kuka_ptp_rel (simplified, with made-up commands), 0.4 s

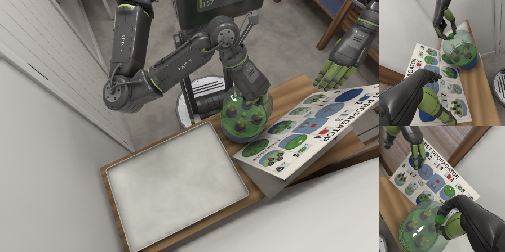R joints 67 27 -67 130 49 -93 57, 379 -5 228, -1 0 -100, 84 54 -1, 19, tips 15 29 124, 23 63 126, 7 64 125, -10 41 59, -22 40 53. L joints 28 78 -24 130 90 -63 -9, 363 248 218, 1 1 -100, -60 80 0, 96, tips 15 12 123, 21 -106 124, 4 -106 125, -13 -107 122, -28 -104 102. Torso joints 464. Base. Camera 654 -213 811, -38 2 -93, 27 96 -9

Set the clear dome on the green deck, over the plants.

R: PTP_REL {A1 -0.20, A2 0.14, A3 -0.09, A4 0.00, A5 -0.20, A6 0.19, A7 -0.09}
R: GRIP(4.3)
L: PTP_REL {A1 0.09, A2 -0.13, A3 -0.03, A4 -0.01, A5 -0.08, A6 -0.13, A7 0.06}
